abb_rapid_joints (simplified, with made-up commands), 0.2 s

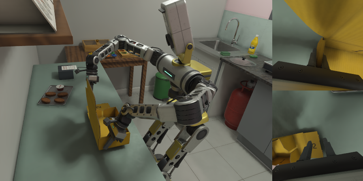R joints 107 57 -114 98 106 -61 40, 493 -241 101, 17 28 -94, -4 -95 -30, 36. L joints 106 38 -125 111 57 -55 86, 512 155 49, 53 -2 -85, -3 -100 0, 9. Torso joints 348. Base. Camera 703 813 742, -39 -78 -49, -91 41 7
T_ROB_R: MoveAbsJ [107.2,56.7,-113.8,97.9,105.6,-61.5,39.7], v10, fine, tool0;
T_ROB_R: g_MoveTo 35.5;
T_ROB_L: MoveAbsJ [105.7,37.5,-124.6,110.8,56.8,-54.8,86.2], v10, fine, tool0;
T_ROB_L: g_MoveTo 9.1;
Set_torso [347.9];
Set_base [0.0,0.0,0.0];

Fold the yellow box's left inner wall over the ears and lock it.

T_ROB_R: MoveAbsJ [107.1,57.1,-114.9,94.9,108.5,-61.9,34.9], v80, fine, tool0;
T_ROB_L: MoveAbsJ [106.7,37.9,-124.2,111.3,58.1,-55.2,85.5], v40, fine, tool0;
T_ROB_L: g_MoveTo 0.0;
Set_base [-0.1,0.0,0.0];
